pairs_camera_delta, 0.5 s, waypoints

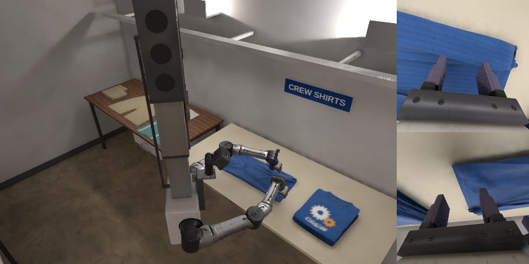R 557 413 1952, 32 59 74, -73 -34 59, 56. L 570 269 2133, 36 56 75, 75 31 -59, 56. Base. Camera 1529, -7 -83 -55

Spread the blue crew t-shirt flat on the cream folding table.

R: position x=-1 y=+5 z=+10 rotation rx=-0.1 ry=-1.6 rz=+2.0 | L: position x=+120 y=+57 z=-51 rotation rx=+2.3 ry=+0.0 rz=+2.4 | base forward=+0 left=+0 turn_left=+0.0
